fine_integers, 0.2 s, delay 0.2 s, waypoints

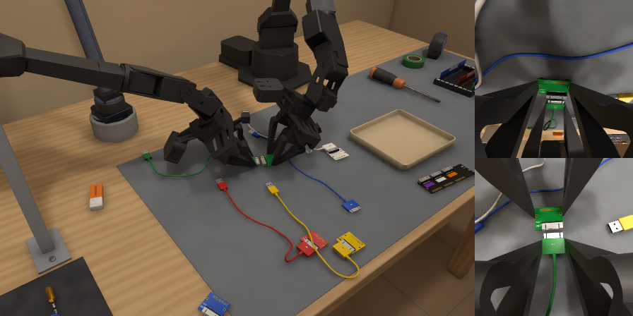R 302 122 15, 30 48 -82, 83 -56 -2, 25. L 326 167 15, -28 -42 -86, 84 -54 0, 34. Camera 740 -326 498, -58 55 -61, 69 72 -1
30184,12212,1549,-24263,-12836,-7423,2483,32585,16655,1522,24736,13442,-6706,3382

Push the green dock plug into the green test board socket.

30392,12390,1300,-23917,-12982,-7770,1997,32603,16684,1543,24753,13438,-6681,2383
